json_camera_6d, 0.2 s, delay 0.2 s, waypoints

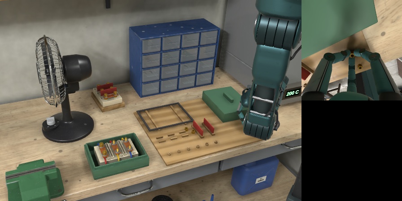R 404 96 1389, -2 85 53, 80 33 -50, 11, tips 0 -12 153, 13 7 153, -12 7 153. Base. Camera 833, 2 -85 -53
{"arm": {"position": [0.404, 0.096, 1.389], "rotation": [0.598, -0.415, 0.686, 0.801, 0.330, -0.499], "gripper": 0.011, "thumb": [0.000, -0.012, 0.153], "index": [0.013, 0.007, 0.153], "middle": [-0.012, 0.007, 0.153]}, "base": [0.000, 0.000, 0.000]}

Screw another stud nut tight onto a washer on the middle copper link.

{"arm": {"position": [0.404, 0.093, 1.387], "rotation": [0.600, -0.414, 0.684, 0.800, 0.330, -0.502], "gripper": 0.000, "thumb": [0.000, -0.006, 0.149], "index": [0.005, 0.003, 0.148], "middle": [-0.003, 0.002, 0.148]}, "base": [0.000, 0.000, 0.000]}
